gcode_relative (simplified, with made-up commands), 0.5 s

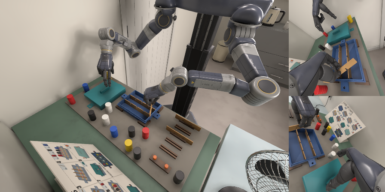R 497 -276 171, 0 -1 -100, 82 58 -1, 96, tips 15 -12 123, 23 106 124, 6 106 125, -10 40 66, -21 39 59. L 454 -10 107, 0 1 -100, -42 91 1, 0, tips 15 -39 124, 23 -52 125, 6 -51 125, -10 -42 56, -22 -42 51. Base. Camera 888 269 656, -57 -43 -70, -62 79 2

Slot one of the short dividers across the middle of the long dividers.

T1 G91 G1 X0.0 Y-0.9 Z-0.2
T2 G91 G1 X4.9 Y-71.3 Z-7.7 A-0.2 B0.0 C-22.5 S0.0
